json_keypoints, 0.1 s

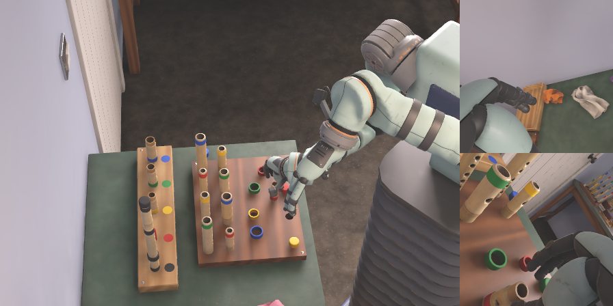R 212 -387 80, -6 -5 -100, -34 -94 7, 35, tips 13 16 105, 20 64 105, 5 64 105. L 503 -79 597, 0 0 -100, -100 0 0, 81, tips 13 10 103, 18 -89 104, 3 -90 105. Base. Camera 1174 381 1668, -46 -45 -77, -69 73 -1
{"right": {"points": [218.5, -380.7, 199.4, 221.1, -360.6, 77.9, 202.4, -412.7, 81.5], "thumb": [12.7, 15.5, 104.6], "index": [19.9, 63.7, 105.3], "middle": [5.4, 63.5, 105.5]}, "left": {"points": [502.5, -78.8, 716.6, 452.3, -78.8, 596.5, 552.9, -78.7, 596.6], "thumb": [12.7, 10.3, 103.3], "index": [17.8, -89.0, 104.3], "middle": [3.4, -89.5, 105.2]}, "base": [0.0, 0.0, 0.000]}

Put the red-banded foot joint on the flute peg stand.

{"right": {"points": [217.3, -381.1, 188.6, 217.9, -359.7, 67.3, 206.1, -414.2, 70.5], "thumb": [12.7, 15.6, 104.6], "index": [20.3, 63.9, 105.0]}, "left": {"points": [502.8, -79.1, 716.2, 452.7, -79.1, 596.1, 553.3, -78.9, 596.2]}, "base": [0.1, -0.1, 0.000]}
